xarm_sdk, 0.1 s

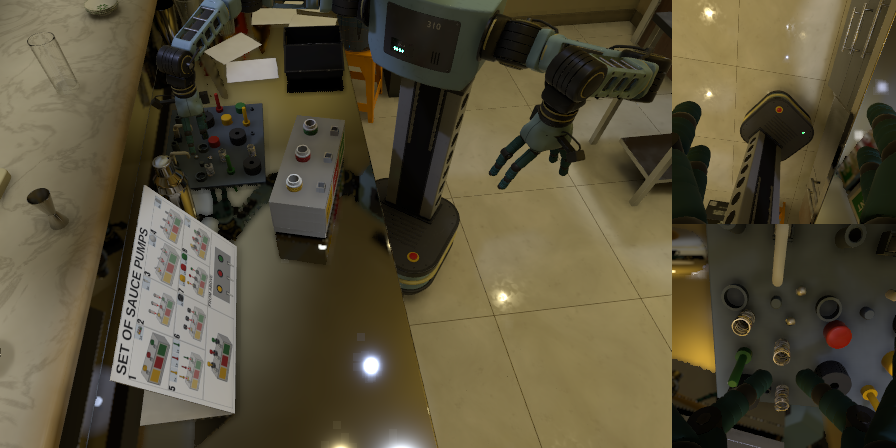R 516 -460 128, 0 1 -100, -70 -71 -1, 112, tips 18 -92 115, 19 82 123, -19 17 131, -19 -17 131. L 422 379 338, 0 0 -100, 73 -69 0, 112, tips 19 66 131, 19 -66 131, -19 -66 131, -19 66 131. Base. Camera 1162 379 1000, -52 -31 -80, -51 86 0
right.set_servo_cartesian([515.6, -459.8, 127.6, -179.7, 0.4, -44.7])
right.set_gripper_position(850)
right.move_thumb(18.3, -91.9, 114.9)
right.move_index(18.6, 81.7, 123.5)
right.move_middle(-18.6, 16.9, 131.2)
right.move_ring(-18.6, -17.1, 130.9)
left.set_servo_cartesian([422.1, 378.7, 337.7, -179.9, 0.2, 46.5])
left.set_gripper_position(850)
left.move_thumb(18.6, 66.1, 131.0)
left.move_index(18.6, -66.1, 131.1)
left.move_middle(-18.6, -66.1, 131.1)
left.move_ring(-18.6, 66.1, 131.0)
base.move(0.0, 0.0, 0.0)

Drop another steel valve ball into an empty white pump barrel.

right.set_servo_cartesian([513.0, -475.0, 95.8, -179.8, 0.0, -45.4])
right.move_thumb(18.3, -91.5, 114.9)
right.move_index(18.6, 81.6, 123.5)
right.move_middle(-18.6, 16.8, 131.3)
right.move_ring(-18.6, -17.0, 130.9)
left.set_servo_cartesian([422.2, 378.8, 337.7, -179.9, 0.3, 46.5])
base.move(0.0, -0.3, 0.0)
